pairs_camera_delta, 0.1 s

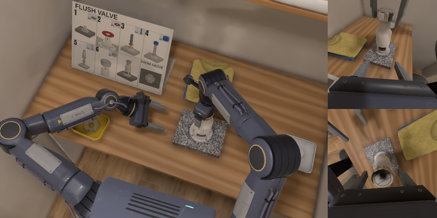R 145 17 1213, 1 42 91, 58 -74 34, 86. L -7 34 1276, 82 30 48, -8 90 -42, 72. Camera 1310, -1 -43 -91

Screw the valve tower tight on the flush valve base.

R: position x=-1 y=-9 z=-39 rotation rx=+2.2 ry=-3.2 rz=+1.5 | L: position x=+0 y=+0 z=+0
